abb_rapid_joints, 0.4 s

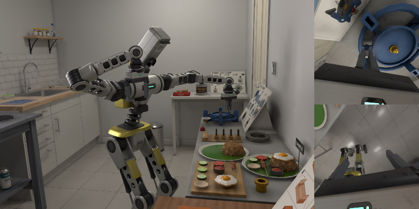R joints 142 70 -105 120 -57 110 -126, 300 -290 325, 0 0 -100, 0 -100 0, 110. L joints 66 92 -75 62 95 -82 -62, 293 686 87, 0 1 -100, -52 -85 -1, 11. Torso joints 376. Base. Camera 1190 -1188 534, -64 74 -19, 76 65 -4
T_ROB_R: MoveAbsJ [142.5,69.6,-105.2,119.5,-56.6,110.4,-126.4], vmax, fine, tool0;
T_ROB_R: g_MoveTo 110.0;
T_ROB_L: MoveAbsJ [66.4,92.4,-75.3,61.5,95.0,-82.3,-62.4], vmax, fine, tool0;
T_ROB_L: g_MoveTo 10.6;
Set_torso [375.6];
Set_base [0.0,0.0,0.0];

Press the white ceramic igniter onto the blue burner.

T_ROB_L: MoveAbsJ [65.3,92.2,-76.4,61.3,96.0,-80.4,-62.6], vmax, fine, tool0;
T_ROB_L: g_MoveTo 0.0;
